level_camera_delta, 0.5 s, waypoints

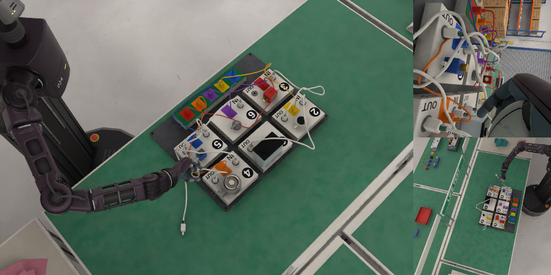R -99 1352 531, 75 66 -6, 13 -6 99, 16, tips 12 20 104, 13 60 105, 5 36 60, -8 35 53, -18 33 48. Base. Camera 1486, -5 90 44, 100 5 0

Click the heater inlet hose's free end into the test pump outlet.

R488470480500531501501t500499500i500500500m500500502r500499502l501499501 B500500500
